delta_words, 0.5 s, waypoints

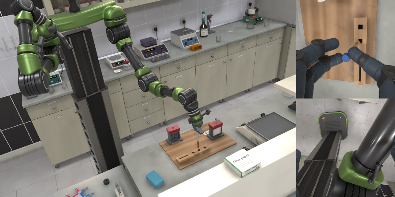R -510 368 1163, 4 100 -5, -79 0 -62, 126, tips 0 -75 146, 12 74 147, -12 74 147. L 165 890 1083, 14 93 33, 29 28 -92, 8, tips 0 12 145, 12 -18 146, -12 -10 146. Base. Camera 1995, -7 51 86, 99 13 0

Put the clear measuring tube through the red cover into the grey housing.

R right 0 L left 103 up 70 away 102 tipaway 0 close 8t500494498i500500500m500507497 B500500500
